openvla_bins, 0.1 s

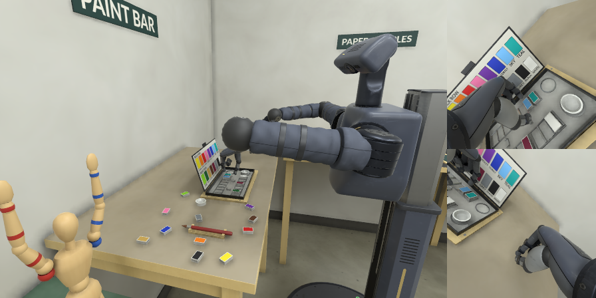R 149 11 1255, -4 96 28, -99 -7 7, 0, tips 14 37 123, 19 48 125, 6 44 68, -10 41 61, -21 40 55. L 28 94 1042, -5 96 29, 88 18 -44, 23, tips 15 -20 125, 15 -73 126, 6 -44 72, -10 -40 64, -21 -39 56. Camera 433, -1 -96 -28

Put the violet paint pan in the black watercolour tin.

128 128 128 128 128 128 0 128 128 128 128 128 128 128 128 128 128 128 128 128 128 128 131 132 115 127 151 136 60 128 128 128 128 128 128 128 128 128 128 128 129 128 128 129
